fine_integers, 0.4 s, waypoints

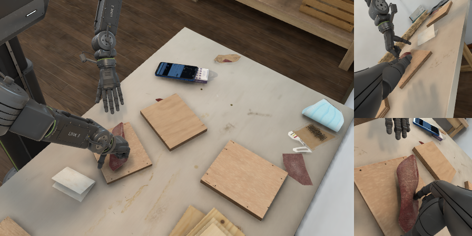R 421 -5 40, -3 -20 -98, 13 97 -21, 58, tips 13 -11 103, 13 82 105, 5 37 62, -8 34 55, -18 33 50. L 249 162 29, 19 -17 -97, -72 65 -25, 25, tips 47 -87 63, 22 -120 81, 4 -128 86, -15 -122 82, -33 -101 74. Camera 865 -380 978, -32 52 -79, 81 58 5
42146,-486,4018,-2146,-31043,3232,5794,1293,-1112,10272,1303,8196,10532,523,3687,6226,-799,3426,5490,-1810,3323,5011,24899,16161,2888,-12271,27575,-3547,2456,4698,-8709,6264,2210,-12009,8150,376,-12842,8586,-1479,-12151,8227,-3283,-10144,7399

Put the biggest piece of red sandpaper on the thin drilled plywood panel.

42114,-499,4018,-2146,-31043,3240,5802,1291,-1106,10274,1203,8178,10534,518,3648,6161,-798,3425,5495,-1799,3324,5020,27977,14810,3677,-10537,28969,-4434,2439,4660,-8727,6269,2203,-12010,8146,369,-12853,8574,-1475,-12162,8214,-3315,-10302,7142
